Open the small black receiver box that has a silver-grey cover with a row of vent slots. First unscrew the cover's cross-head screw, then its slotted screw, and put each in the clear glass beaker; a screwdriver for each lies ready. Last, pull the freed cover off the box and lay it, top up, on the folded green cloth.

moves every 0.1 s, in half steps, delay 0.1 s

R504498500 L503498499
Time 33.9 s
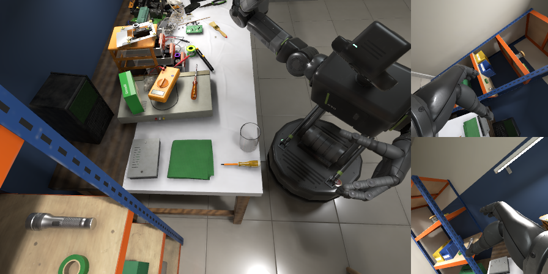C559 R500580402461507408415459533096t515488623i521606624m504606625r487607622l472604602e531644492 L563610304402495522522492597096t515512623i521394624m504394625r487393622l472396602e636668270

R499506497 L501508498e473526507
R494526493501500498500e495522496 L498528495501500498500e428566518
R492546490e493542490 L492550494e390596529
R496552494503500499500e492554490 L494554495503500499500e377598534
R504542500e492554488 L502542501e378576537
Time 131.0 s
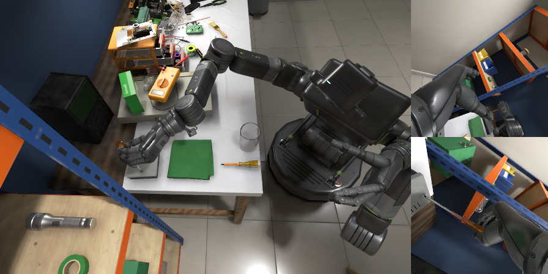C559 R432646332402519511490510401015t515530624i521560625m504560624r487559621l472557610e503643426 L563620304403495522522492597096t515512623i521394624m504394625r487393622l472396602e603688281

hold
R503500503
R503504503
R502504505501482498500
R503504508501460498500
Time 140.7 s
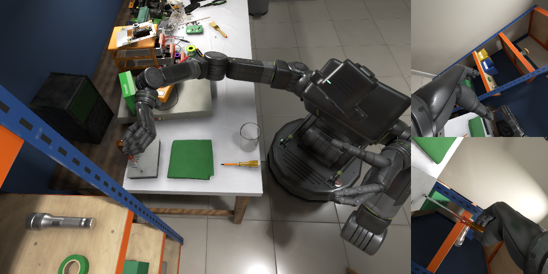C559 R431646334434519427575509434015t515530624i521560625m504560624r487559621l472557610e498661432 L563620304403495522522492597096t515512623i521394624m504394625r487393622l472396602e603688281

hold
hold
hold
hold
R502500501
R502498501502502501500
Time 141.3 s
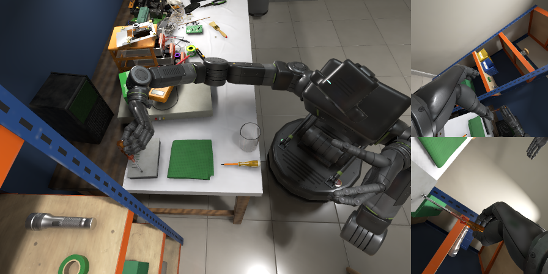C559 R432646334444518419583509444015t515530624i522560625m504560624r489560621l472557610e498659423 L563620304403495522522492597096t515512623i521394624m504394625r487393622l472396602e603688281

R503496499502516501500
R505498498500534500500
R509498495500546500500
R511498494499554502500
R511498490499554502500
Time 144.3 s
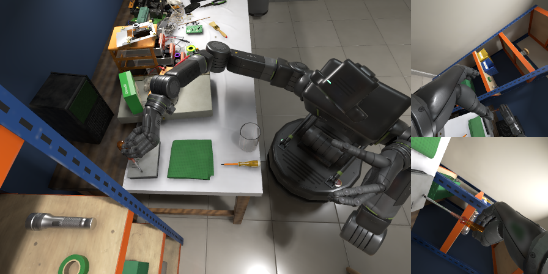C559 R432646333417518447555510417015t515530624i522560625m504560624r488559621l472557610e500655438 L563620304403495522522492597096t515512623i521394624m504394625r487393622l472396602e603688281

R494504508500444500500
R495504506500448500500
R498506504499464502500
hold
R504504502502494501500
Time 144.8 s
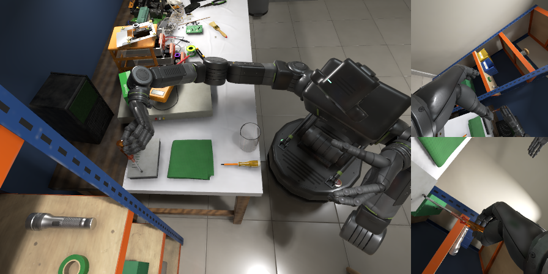C559 R432646334443518420582509444014t515530624i522560625m504560624r488559621l472557610e498660424 L563620304403495522522492597096t515512623i521394624m504394625r487393622l472396602e603688282

hold
hold
hold
R500500500
R500498500500504500500
R503496497500518500500
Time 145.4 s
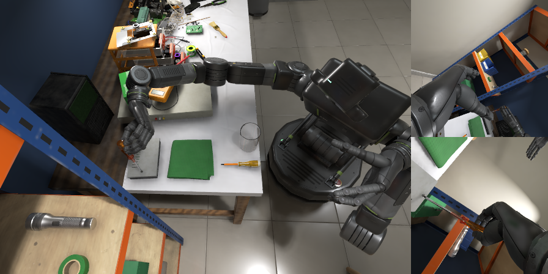C559 R432645334444518419583509445014t515530624i522560625m504560624r488559621l472557610e499659423 L563620304403495522522492597096t515512623i521394624m504394625r487393622l472396602e603688282

R506496496500534500500
R511498496502546501500
R511498494502552501500
R510498492500554500500
R509498489497550501500
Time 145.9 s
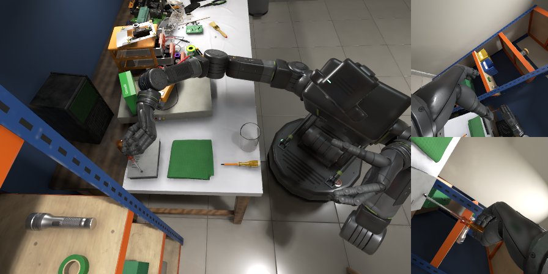C559 R432645334423519439564510424015t516530624i522560625m504560624r489559621l472557610e499659435 L563620304403495522522492597096t515512623i521394624m504394625r487393622l472396602e602688282

R509498491497546501500t505543477r500496499
R508498493500544500500
R506498492501544498500e515452476
R504498491500544500500e504480462
R502498490500550500500e499492445
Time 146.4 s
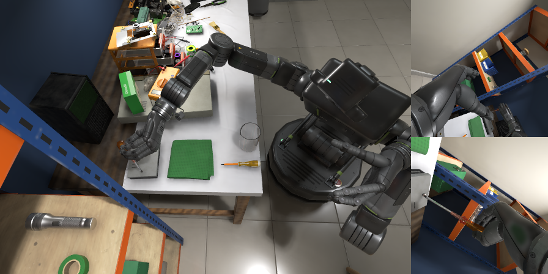C559 R432645333406519473529510405015t516530624i522560625m504560624r488559621l472557610e503645437 L563620304403495522522492597096t515512623i521394624m504394625r487393622l472396602e602688281

R501498489498556499500
R501498489498560499500
R501496489499560502500
R501496494500542500500
hold
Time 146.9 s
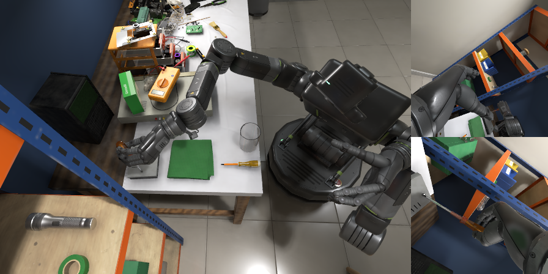C559 R432645332403519517485510402015t516530624i522560625m504560624r488559621l472557610e505641421 L563620304403495522522492597096t515512623i521394624m504394625r487393622l472396602e602688281

R501502503
R503506503500498500500
R502506505500480500500
R503506508500458500500
R500506513501444498500
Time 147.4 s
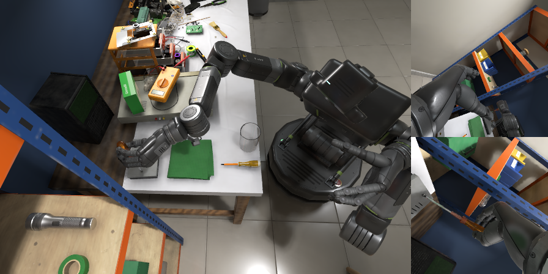C559 R432645331404518521481509402015t516530624i522559625m504560624r488559621l472557610e505641419 L563620304403495522522492597096t515512623i521394624m504394625r487393622l472396602e602688281

R502506514501440498500
R500506513501444498500e491528559
R499506511501450498500
R498506510501456498500
R499506508500458500500e484548515
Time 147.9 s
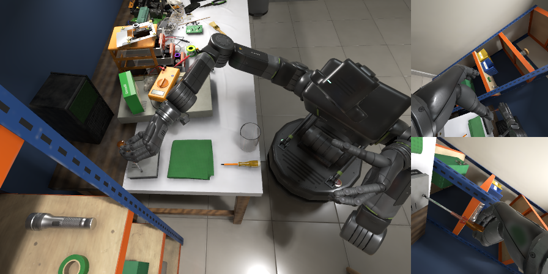C559 R432646332405519477525510404014t516530624i522560625m504560624r488560621l472557610e503646436 L563620304403495522522492597096t515512623i521394624m504394625r487393622l472396602e603688281

R498506510500456500500t506543478i498470484r500494498e478566505
R495506511500454500500e478574490
R495504511501448498500
R495504511501442498500
R496504509500442500500
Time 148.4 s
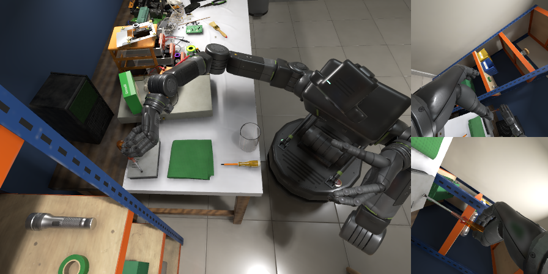C559 R432646333419519444558510419014t515530624i520560625m504560624r488559621l472557610e499658437 L563620304403495522522492597096t515512623i521394624m504394625r487393622l472396602e602688281

R495502506499448502500
R498504504500464500500
hold
R504504500
hold
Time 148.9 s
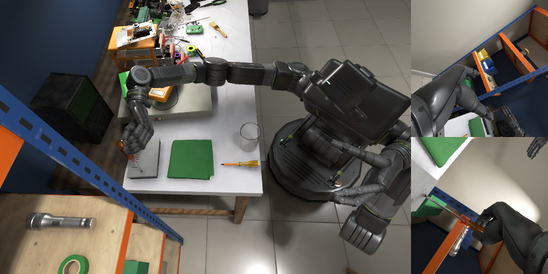C559 R432646334444518419583509444014t515530624i520560625m504560624r487559621l472557610e498659423 L563620304403495522522492597096t515512623i521394624m504394625r487393622l472396602e602688281

hold
R502500501
R502498501500502500500
R503496497500516500500
R507496494500534500500
R511498494500546500500e499510565
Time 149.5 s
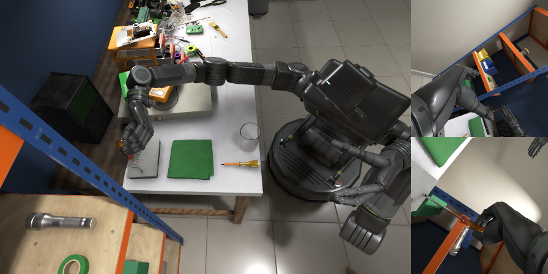C559 R431646334441519422580510441014t516530624i520560625m504560624r488559621l472557610e498659425 L563621304403495522522492597096t515512623i521394624m504394625r487393622l472396602e602688281

R512498492500552500500e504494554
R511498490500554500500
R509498489498552499500
R509498491497548501500t504543478
R506498492500546500500
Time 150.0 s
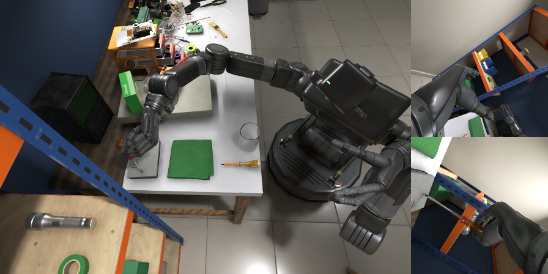C559 R432646333414519453549510413014t516530624i520560625m504560624r488559621l472557610e500655438 L563620304403495522522492597096t515512623i521394624m504394625r487393622l472396602e602688281

R507498490500546500500e512454473
R504498491498548499500e506472459
R502498490498554499500e503480440
R501498489498558499500e504482423
R500496487499560502500
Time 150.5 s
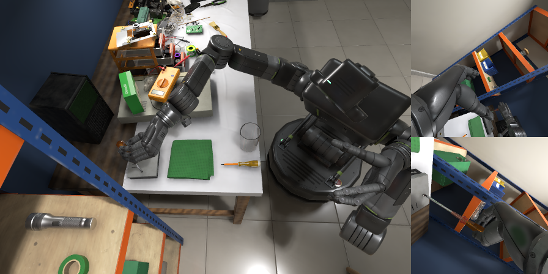C559 R432646332402519491511510401015t515530624i520560625m504560624r488559621l472557610e503645432 L563620304403495522522492597096t515512623i521394624m504394625r487393622l472396602e602688281

R500496491499554502500
R502496495500536500500
hold
R504500502
R502504505498492499500
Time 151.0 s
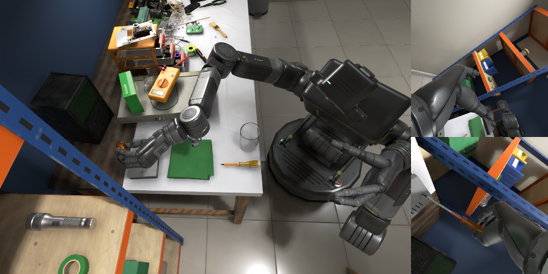C559 R432645331405518525476510403015t515530624i520560625m504560624r488559621l472557610e505641417 L563620304403495522522492597096t515512623i521394624m504394625r487393622l472396602e602688281

R502506505500472500500
R502504510500454500500
R502506514500442500500
R502506514501440498500e489528572
R501506512501446498500e494526557
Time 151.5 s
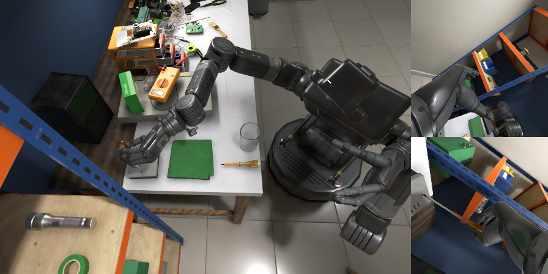C559 R432646332402518500502510400014t515530624i520560625m504560624r488559621l472557610e503643429 L563620304403495522522492597096t515512623i521394624m504394625r487393622l472396602e602688281

R498506510501452498500e493524534
R498506510500454500500
R496504509500456500500
R496504509500458500500e480560500
R496504509501454498500e478568481 Le506504496
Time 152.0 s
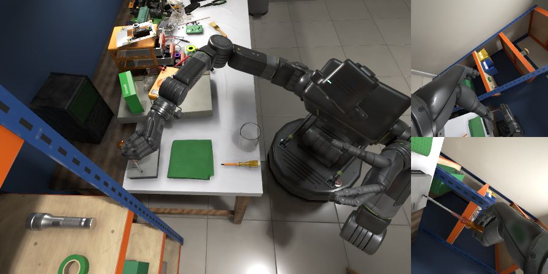C559 R432646333410518461541510409014t515530624i520560625m504560624r487559621l472557610e502650439 L563620304403495522522492597096t515512623i521394624m504394625r487393622l472396602e602688281

R495504511501446498500
R495504511500442500500
R496504509499444502500
R498504505500452500500
R501504503500470500500
